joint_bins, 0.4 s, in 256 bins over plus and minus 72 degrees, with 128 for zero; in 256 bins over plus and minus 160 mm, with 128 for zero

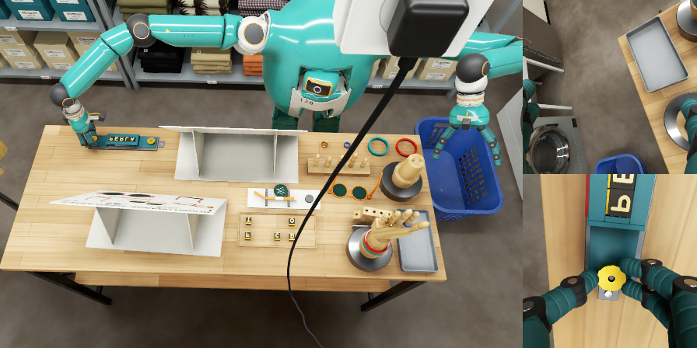R joints 64 104 -99 50 135 -68 -58, 251 -783 912, 0 0 -100, 99 13 0, 18, tips 0 -18 145, 12 16 146, -12 18 146. L joints 69 92 -23 128 -102 95 -68, 453 346 1170, 63 16 -76, -34 -82 -46, 126, tips 0 75 145, 12 -74 147, -12 -74 147. Torso joints 473. Base. Camera 961 -209 2066, -45 1 -89, -1 100 1

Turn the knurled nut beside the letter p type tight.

133 128 121 128 130 128 215 8 128 128 128 128 128 128 128 128 128 128 128 128 128 128 128 128 255 128 128 128 128 128 128 128 128 128 128 128 128 128
